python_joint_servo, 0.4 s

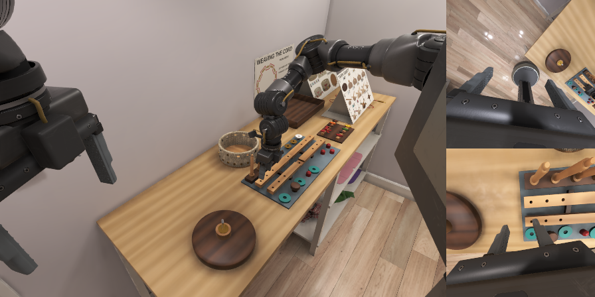R joints 79 52 -111 111 -62 -22 -16, 439 -361 931, 10 -3 -99, -31 -95 0, 49. L joints 134 14 -131 74 -77 48 139, 587 235 1352, 0 0 -100, 0 -100 0, 110. Torso joints 893. Camera 367 357 1552, 25 -78 -58, -96 -28 -5
right.servo_j([1.384, 0.907, -1.944, 1.932, -1.086, -0.383, -0.285])
right.gripper.move(0.049)
left.servo_j([2.341, 0.251, -2.292, 1.294, -1.350, 0.839, 2.429])
left.gripper.move(0.110)
torso.move(0.893)

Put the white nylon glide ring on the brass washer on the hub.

right.servo_j([1.327, 1.164, -1.945, 1.933, -0.982, -0.423, -0.380])
left.servo_j([2.341, 0.251, -2.292, 1.295, -1.350, 0.838, 2.430])
